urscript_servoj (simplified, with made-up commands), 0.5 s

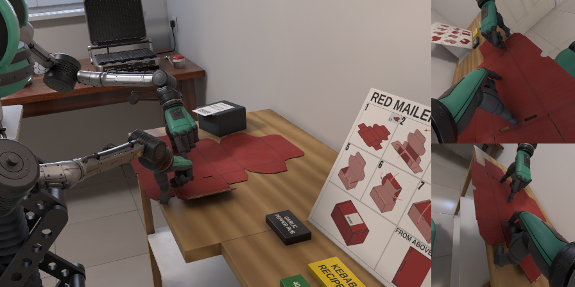R joints 9 50 -39 112 56 -40 -22, 382 -123 0, 7 10 -99, 56 82 12, 30, tips 16 16 107, 16 78 107, 6 44 74, -10 40 66, -22 39 60. L joints 34 32 -47 88 72 -64 -59, 453 73 13, 7 -1 -100, -5 100 -1, 70, tips 15 11 123, 15 -103 124, 6 -43 73, -10 -41 65, -21 -39 59. Torso joints 304. Base. Camera 199 -1184 543, 25 90 -36, 95 -30 -8
right: servoj([0.1535, 0.8798, -0.6724, 1.9568, 0.9828, -0.6951, -0.3838])
right: rq_move(176)
right: set_thumb([0.016, 0.016, 0.107])
right: set_index([0.016, 0.078, 0.107])
right: set_middle([0.006, 0.044, 0.074])
right: set_ring([-0.010, 0.040, 0.066])
right: set_little([-0.022, 0.039, 0.060])
left: servoj([0.5941, 0.5650, -0.8153, 1.5400, 1.2612, -1.1175, -1.0250])
left: rq_move(70)
left: set_thumb([0.015, 0.011, 0.123])
left: set_index([0.015, -0.103, 0.124])
left: set_middle([0.006, -0.043, 0.073])
left: set_ring([-0.010, -0.041, 0.065])
left: set_little([-0.021, -0.039, 0.059])
set_torso([0.304])
set_base([0.000, 0.000, 0.0000])

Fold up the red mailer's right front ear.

right: servoj([0.1593, 0.8554, -0.6815, 1.9565, 0.9521, -0.7078, -0.3641])
right: set_thumb([0.017, 0.015, 0.106])
right: set_little([-0.021, 0.040, 0.060])
left: servoj([0.5905, 0.5585, -0.8176, 1.5163, 1.2676, -1.1126, -1.0455])
left: rq_move(78)
left: set_thumb([0.015, 0.009, 0.124])
left: set_index([0.016, -0.102, 0.125])
left: set_ring([-0.010, -0.041, 0.064])
left: set_little([-0.021, -0.039, 0.058])
set_base([0.000, 0.000, 0.0006])
